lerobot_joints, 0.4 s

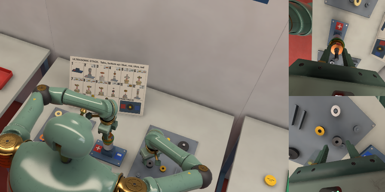R joints 73 50 -94 109 94 -89 43, 416 -228 60, 0 0 -100, -73 69 0, 56. L joints 87 13 -88 102 117 -112 35, 406 -3 190, 0 0 -100, 100 0 0, 36. Torso joints 337. Base. Camera -391 -360 1641, 59 15 -79, 33 -94 7
{"right_j1.pos": 72.8, "right_j2.pos": 49.5, "right_j3.pos": -93.8, "right_j4.pos": 109.0, "right_j5.pos": 93.7, "right_j6.pos": -89.1, "right_j7.pos": 42.5, "right_grip.pos": 51, "left_j1.pos": 86.7, "left_j2.pos": 13.1, "left_j3.pos": -88.0, "left_j4.pos": 101.8, "left_j5.pos": 116.7, "left_j6.pos": -111.8, "left_j7.pos": 34.8, "left_grip.pos": 33, "t1.pos": 337.4, "forward.pos": 0.0, "left.pos": 0.0, "turn_left.pos": 0.0}

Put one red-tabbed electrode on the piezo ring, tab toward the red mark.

{"right_j1.pos": 72.8, "right_j2.pos": 49.5, "right_j3.pos": -93.8, "right_j4.pos": 109.0, "right_j5.pos": 93.7, "right_j6.pos": -89.1, "right_j7.pos": 42.5, "right_grip.pos": 51, "left_j1.pos": 85.6, "left_j2.pos": 13.2, "left_j3.pos": -88.3, "left_j4.pos": 101.7, "left_j5.pos": 115.3, "left_j6.pos": -111.2, "left_j7.pos": 34.3, "left_grip.pos": 30, "t1.pos": 337.5, "forward.pos": 0.2, "left.pos": 0.2, "turn_left.pos": 0.0}
